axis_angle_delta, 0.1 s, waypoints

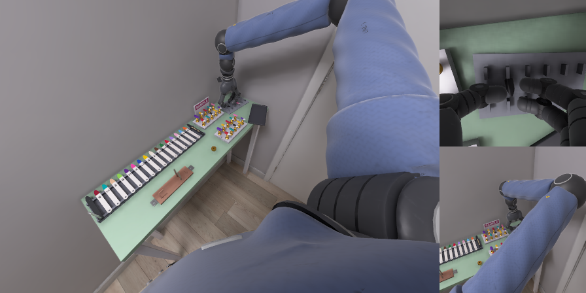R 843 -435 24, 8 -14 -99, 25 -96 15, 15, tips 0 -19 158, 15 18 160, -15 17 160. Base. Camera 126 -39 575, 58 -27 -77, -42 -91 0

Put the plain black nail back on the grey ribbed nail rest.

position: 0.0 -0.1 0.2; rotation: 0.01 0.10 -0.99 0.7; gripper: 1.6; thumb: 0.0 -0.2 0.0; index: 0.0 0.2 0.0; middle: 0.0 0.3 0.0
base: 0.0 0.0 -0.1
